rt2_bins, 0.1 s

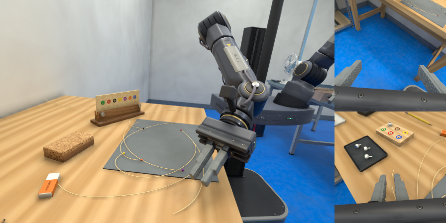R 670 -525 856, 55 -63 -56, -75 -66 0, 15. L 408 77 937, 32 -73 -60, -88 -46 10, 110. Camera 963 -636 1077, -94 12 -31, 11 99 7

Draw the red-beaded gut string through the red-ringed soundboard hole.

0 129 127 125 128 128 129 220 128 128 128 128 128 128 0
